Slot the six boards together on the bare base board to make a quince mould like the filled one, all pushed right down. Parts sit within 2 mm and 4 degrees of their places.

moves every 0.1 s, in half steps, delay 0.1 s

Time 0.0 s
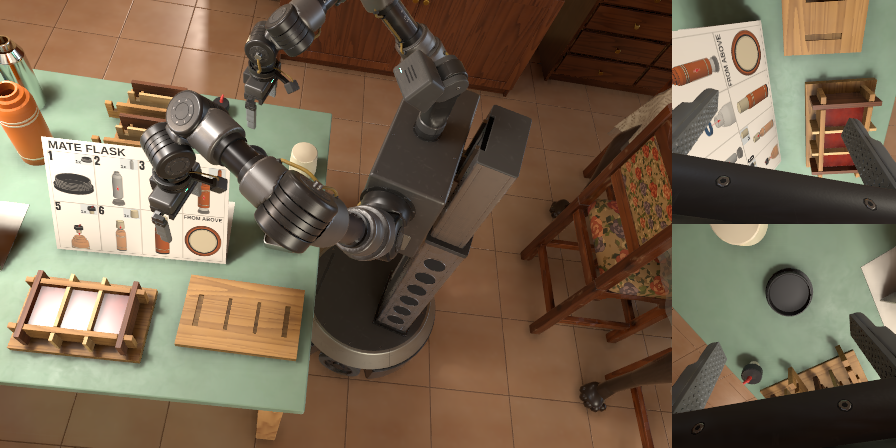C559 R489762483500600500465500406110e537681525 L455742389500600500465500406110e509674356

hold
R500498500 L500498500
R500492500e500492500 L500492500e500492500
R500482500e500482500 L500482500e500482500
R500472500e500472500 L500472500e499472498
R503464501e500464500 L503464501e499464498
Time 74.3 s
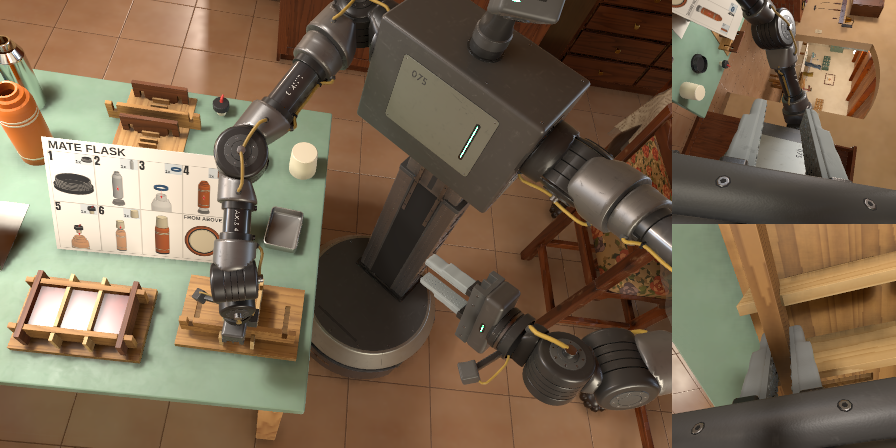C559 R485804350500600500509500600012e484706403 L558672335434524571493404527032e670646306

R501510502
R501510502
R500510500
R500512500
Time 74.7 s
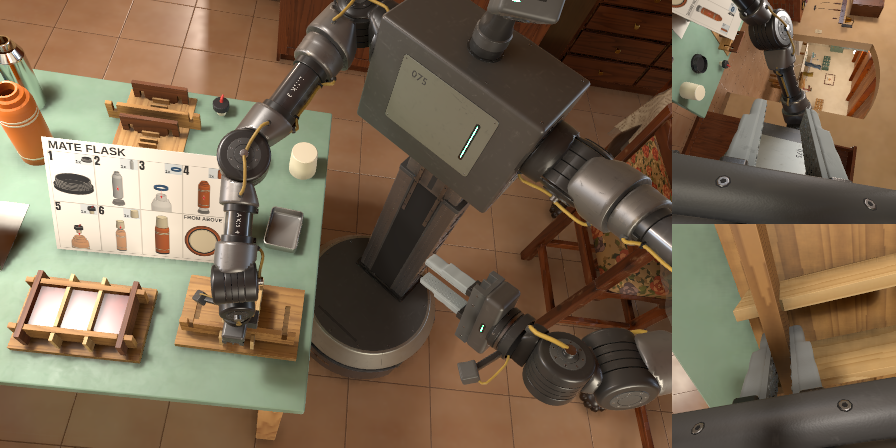C559 R485806350500600500509500600012e485707403 L558672335434524571493404527032e670646306

R500512500
R498512501
R500510500
R500510500
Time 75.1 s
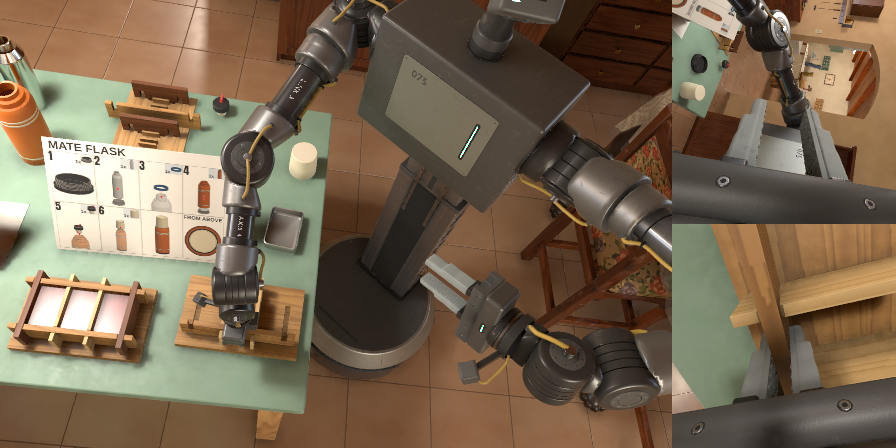C559 R485809350500600500509500600012e487709402 L558672335434524571493404527032e670646306

R501510502
R501512502
R501510502
R501506502
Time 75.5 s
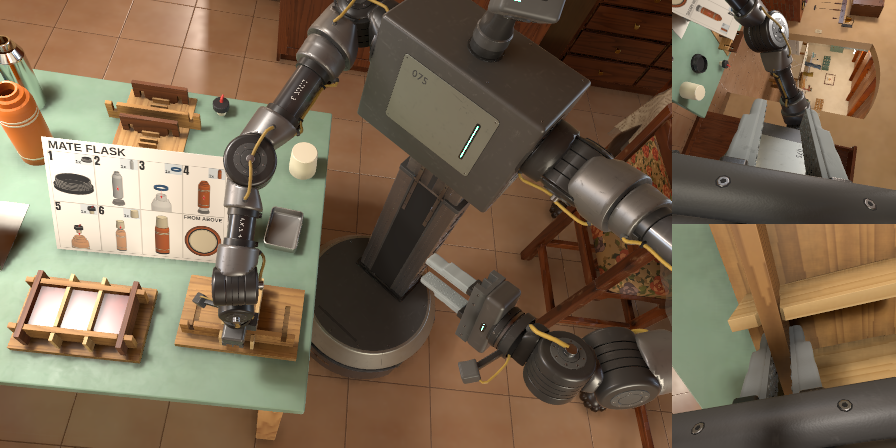C559 R485810350500600500509500600012e488710402 L559671335434524571493404527032e670646306

R501504502
hold
hold
hold
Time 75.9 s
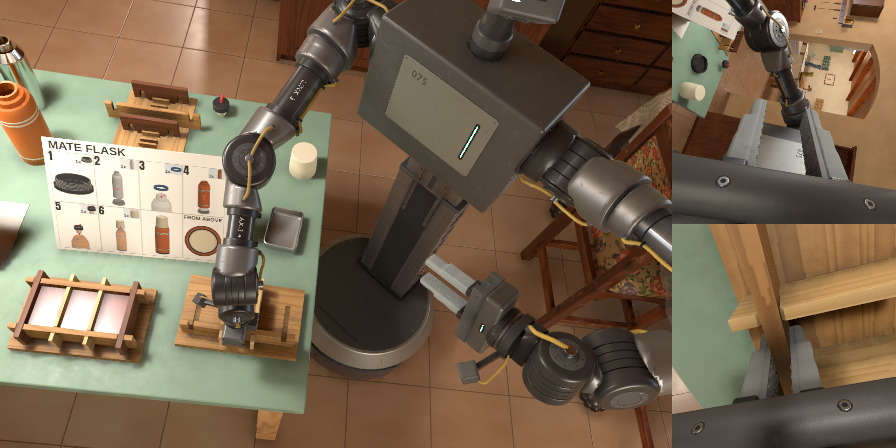C559 R485810350500600500509500600012e487709402 L558672335434524571493404527032e670646306

R500498500500500500500
hold
hold
hold
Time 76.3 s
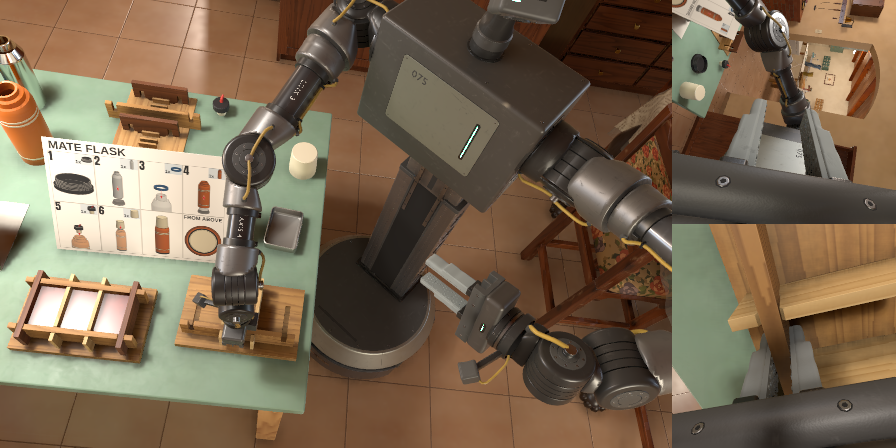C559 R485810350500600500509500600012e487709402 L558672335434524571493404527032e670646306

hold
R501500502500500500515
hold
hold
hold
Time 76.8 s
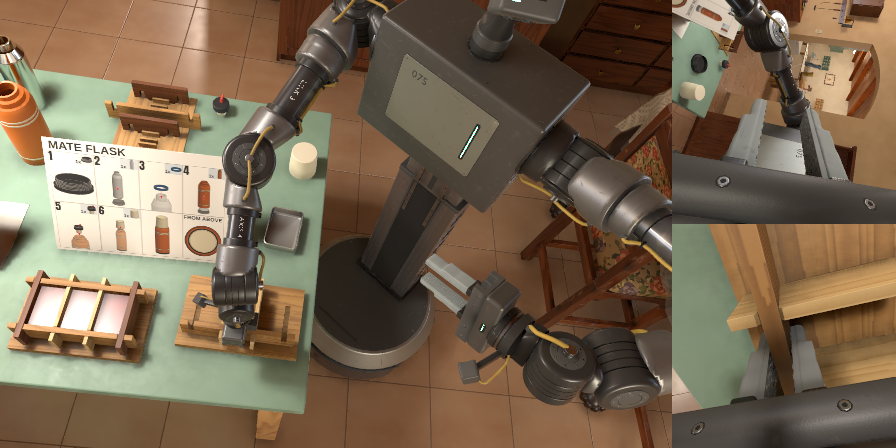C559 R485810350500600500509500600022e487709402 L558672335434524571493404527032e670646306

hold
hold
R500494500
R500468500
R499440503
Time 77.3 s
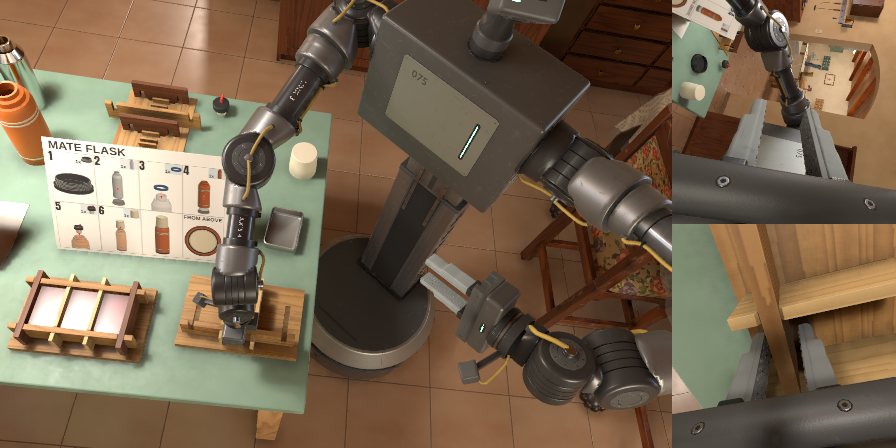C559 R485808350500600500509500600027e486708403 L558672335434524571493404527032e670646306

R487414511
R475406524
R456406544
R444418561497500499500
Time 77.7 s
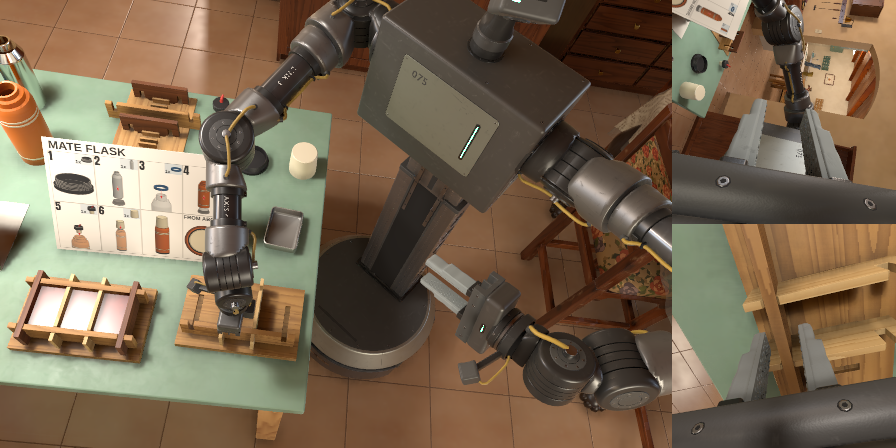C559 R482793353499600500509500600027e477700406 L559672335434524571493404527032e670646306

R433426572496500500500e411444582
R428432576493500498500e415436589
R428436577495498498500e426438595
R429436579493498498500e433448601
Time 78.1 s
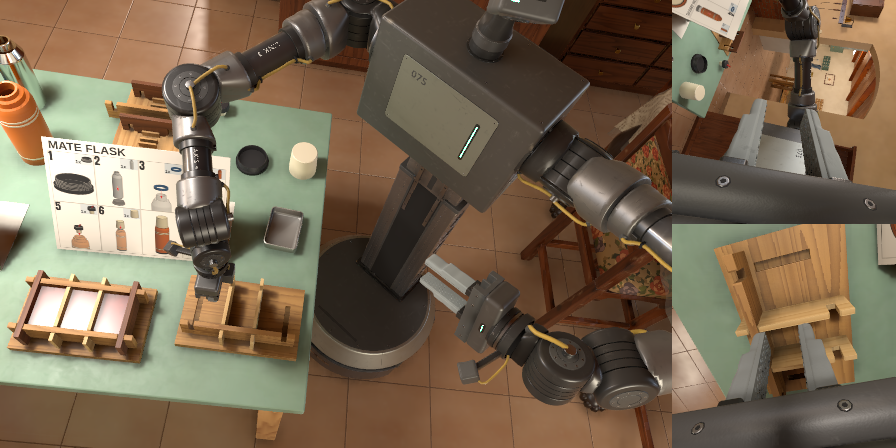C559 R468777368500600495508505600027e457686426 L558672335434524571493404527032e670646306

R432438582493500498500e441458605
R432442582493500498500e450464612
R433444584493500498500e458466611
R434446586491500499500e464466616
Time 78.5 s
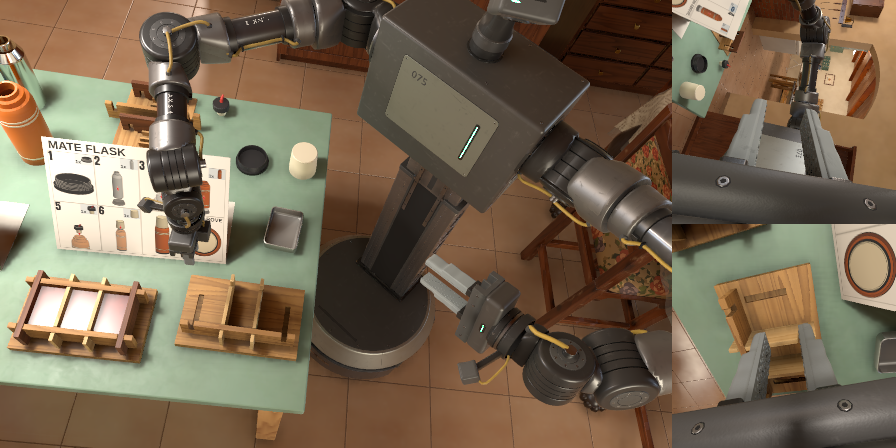C559 R456767382500600491508509599027e448680442 L558672335434524571493404527032e670646306

R437448589491500499500
R440450592490500497500
R441450594491498499500
R444456597493498498500
